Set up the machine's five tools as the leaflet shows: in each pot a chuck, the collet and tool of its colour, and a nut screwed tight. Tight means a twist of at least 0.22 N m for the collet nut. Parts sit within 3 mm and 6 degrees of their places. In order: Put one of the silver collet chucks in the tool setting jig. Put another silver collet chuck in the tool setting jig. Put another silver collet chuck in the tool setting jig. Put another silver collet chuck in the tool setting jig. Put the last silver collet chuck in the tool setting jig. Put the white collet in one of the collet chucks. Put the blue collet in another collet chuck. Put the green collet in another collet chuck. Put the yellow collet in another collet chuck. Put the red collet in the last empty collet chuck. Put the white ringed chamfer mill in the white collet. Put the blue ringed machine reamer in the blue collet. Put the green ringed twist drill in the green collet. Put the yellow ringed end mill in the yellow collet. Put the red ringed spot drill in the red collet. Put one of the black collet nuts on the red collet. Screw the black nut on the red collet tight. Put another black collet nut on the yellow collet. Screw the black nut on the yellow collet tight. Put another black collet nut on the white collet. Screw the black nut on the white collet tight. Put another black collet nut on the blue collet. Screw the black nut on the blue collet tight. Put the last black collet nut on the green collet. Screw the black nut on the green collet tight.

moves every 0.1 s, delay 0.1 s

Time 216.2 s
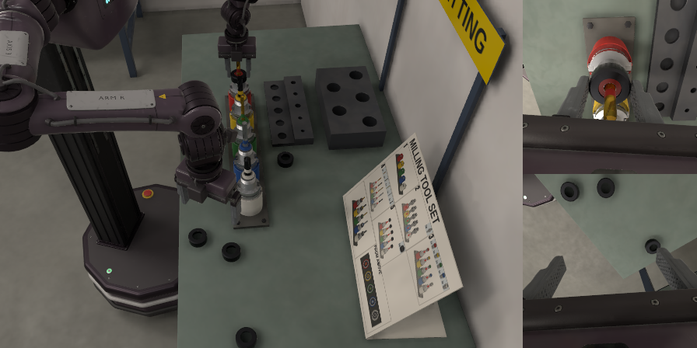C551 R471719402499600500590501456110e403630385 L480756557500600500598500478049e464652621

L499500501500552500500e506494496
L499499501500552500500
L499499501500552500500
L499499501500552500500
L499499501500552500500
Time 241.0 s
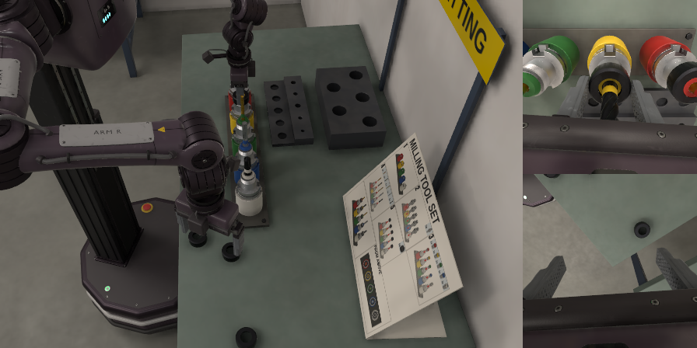C551 R473719384499600500590501456110e405630367 L482756532500600500519500598049e467658599

L499499503500553500500
L499499503500553500500
L499499503500553500500e505493498
L499499503500553500500
L499499503500553500500
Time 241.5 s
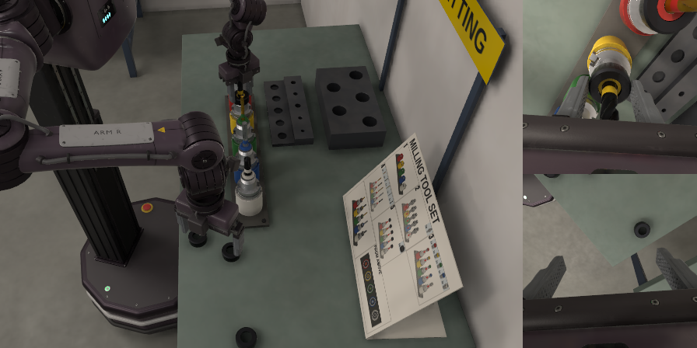C551 R473719384499600500590501456110e405630367 L482756532500600500588500547049e468656599

L499499503500553500500
L499499503501553500500e507493496
L499499503501553500500
L499499503501552500500
L499499503501553500500
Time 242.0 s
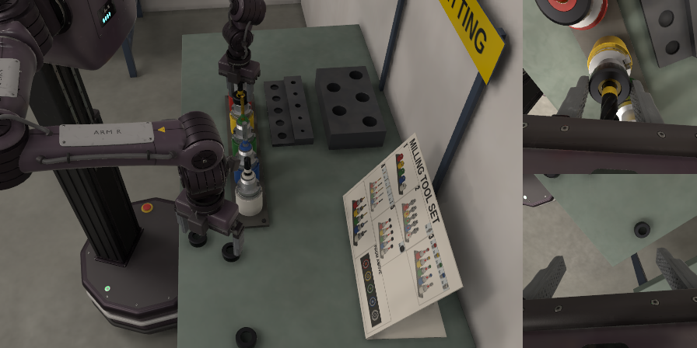C551 R473719384499600500590501456110e405630367 L482756532500600500582500443049e470653598

L499499503500553500500
L499499503500553500500e506492496
L499499503501553500500
L499498503500553499500
L499498503500552499500
